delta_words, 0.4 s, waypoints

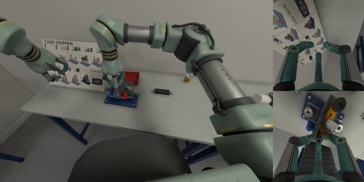R -100 336 356, 0 100 0, 97 0 -24, 19, tips 0 -17 146, 15 9 146, -15 8 146. L -368 277 390, -16 83 53, 1 54 -84, 32, tips 0 24 147, 21 -12 147, -21 -12 147. Base. Camera 495, 0 72 69, 100 0 0

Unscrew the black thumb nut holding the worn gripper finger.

R up 1 cw 27 open 4t500498500i503501500m498502500 L right 0 open 1t500500500i500500500m500500500 B500500500
